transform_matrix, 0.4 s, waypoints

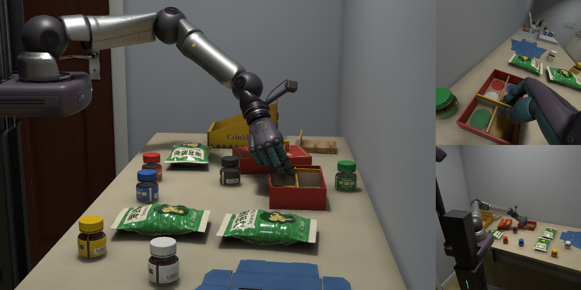R 657 -224 52, 41 -9 -91, -14 -99 4, 0, tips 16 37 124, 25 51 126, 6 51 125, -11 43 56, -22 42 51. Base. Camera 472 -1602 458, 2 97 -24, 100 -2 0
matrix: 0.900 -0.135 0.414 0.657 -0.105 -0.990 -0.095 -0.224 0.422 0.042 -0.906 0.052; gripper: 0.000; thumb: 0.016 0.037 0.124; index: 0.025 0.051 0.126; middle: 0.006 0.051 0.125; ring: -0.011 0.043 0.056; little: -0.022 0.042 0.051
base: 0.000 0.000 0.000

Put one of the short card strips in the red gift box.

matrix: 0.900 -0.136 0.414 0.657 -0.106 -0.990 -0.095 -0.224 0.423 0.041 -0.905 0.038; thumb: 0.018 0.047 0.122; index: 0.023 0.046 0.124; middle: 0.005 0.046 0.123; little: -0.021 0.042 0.051
